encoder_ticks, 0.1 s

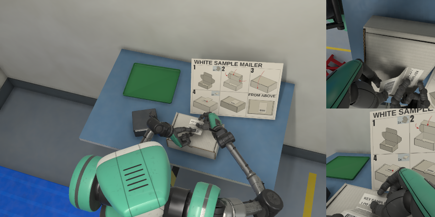R joints 35 45 -56 98 44 -24 62, 530 -58 97, 9 70 -71, 99 -1 12, 7, tips 19 32 124, 15 64 125, 7 43 74, -10 40 66, -21 39 60. L joints 11 0 -21 109 32 -87 167, 453 -46 128, 58 -77 -26, 41 0 91, 0, tips 16 -37 124, 17 -52 125, 7 -44 65, -10 -41 58, -22 -41 53. Torso joints 338. Base. Camera -325 -298 1716, 47 23 -85, 29 -95 -10
2451,2557,1413,3165,2551,1771,2755,7,19,32,124,15,64,125,7,43,74,-10,40,66,-21,39,60,2169,2050,1804,3294,2417,1054,3953,0,16,-37,124,17,-52,125,7,-44,65,-10,-41,58,-22,-41,53,338,0,0,2048

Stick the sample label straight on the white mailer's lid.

2448,2552,1410,3156,2544,1772,2754,13,7,26,125,14,64,125,7,43,74,-10,40,65,-21,39,60,2172,2050,1805,3290,2418,1054,3952,1,16,-33,124,16,-57,125,7,-44,65,-10,-41,58,-22,-41,53,338,0,0,2048
